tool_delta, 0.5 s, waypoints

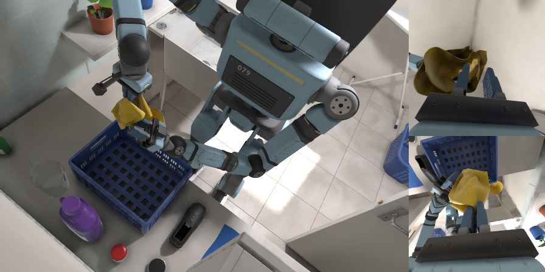R -78 678 526, -6 100 4, -82 -8 57, 6. L -63 780 482, -82 -58 4, -5 0 -100, 30. Camera 2107, 17 84 51, 98 -20 0

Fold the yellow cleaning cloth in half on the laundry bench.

R500500500500500500499 L500500500500500500470
